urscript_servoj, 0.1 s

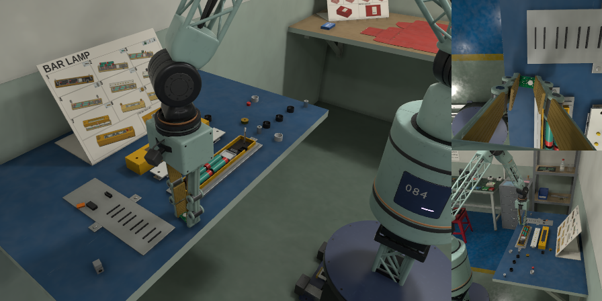R joints 36 42 108 -1 30 -26, 629 -430 805, -1 0 -100, -16 -99 0, 32. Torso joints 47. Base. Camera 1061 3 1408, -66 -49 -58, -60 80 0
servoj([0.6202, 0.7302, 1.8916, -0.0089, 0.5274, -0.4543])
rq_move(208)
set_torso([0.047])
set_base([0.000, 0.000, 0.0000])

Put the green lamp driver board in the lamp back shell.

servoj([0.6202, 0.7170, 1.8899, -0.0087, 0.5419, -0.4545])
rq_move(222)
